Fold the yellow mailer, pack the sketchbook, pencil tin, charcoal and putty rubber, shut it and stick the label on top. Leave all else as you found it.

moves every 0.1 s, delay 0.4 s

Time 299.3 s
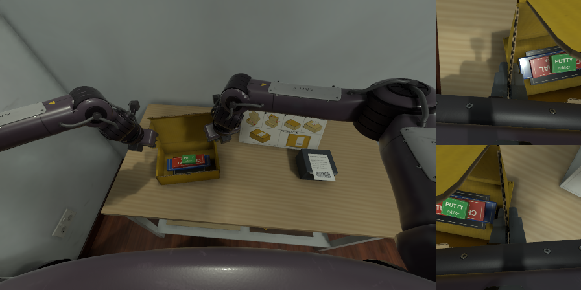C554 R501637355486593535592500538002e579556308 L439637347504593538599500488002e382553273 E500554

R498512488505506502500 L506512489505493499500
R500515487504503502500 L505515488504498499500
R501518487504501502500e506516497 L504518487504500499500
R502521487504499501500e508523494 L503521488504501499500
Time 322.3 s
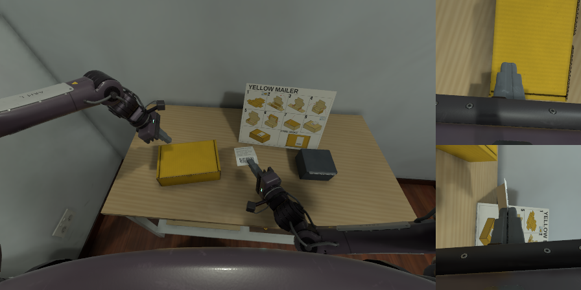C554 R527640333460517590490402515000e618587264 L454640353542591506514500401000e391553286 E500554

R453497503498498500500e469516517
R454499500e465518514
R454500497500499500500e462519510
R454503494e460519507
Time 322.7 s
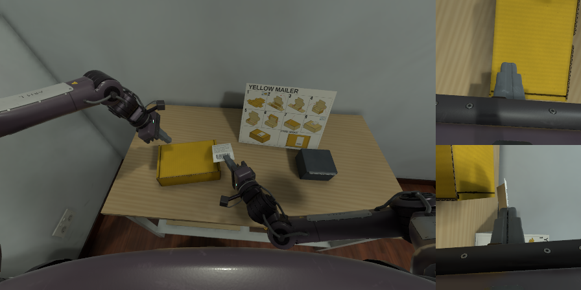C554 R508639335456519588490402517000e607595272 L454640353542591506514500401000e391553286 E500554

R457504493e460517504
R474502495
hold
hold
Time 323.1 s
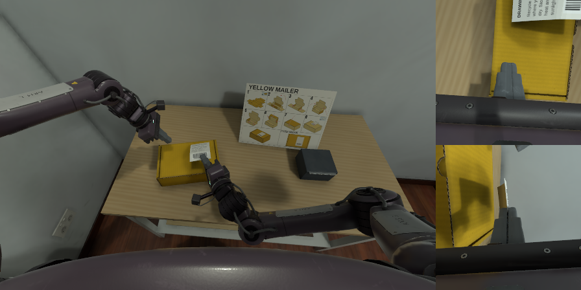C554 R485639336454521586490402518000e591603277 L454640353542591506514500401000e391553286 E500554

hold
R501499499
hold
hold
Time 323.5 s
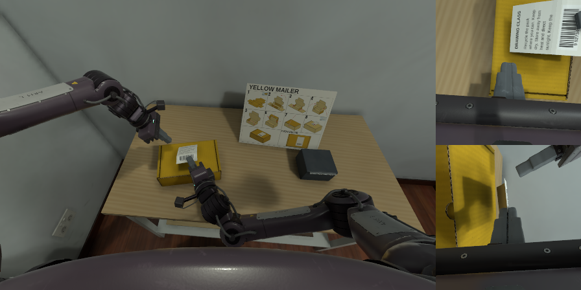C554 R475640334454521586490402518000e581608278 L454640353542590506514500401000e392553286 E500554

R502499498
R502499498
hold
hold
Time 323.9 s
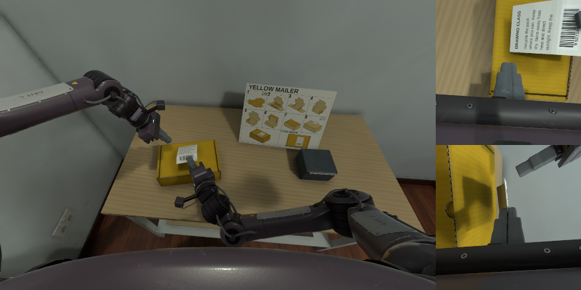C554 R475640334454521586490402518000e580608278 L454640353542590506514500401000e392553286 E500554

hold
R500509499
R500518499 L504501499
R500520499 L521509501
R501517499 L539517503500499500500
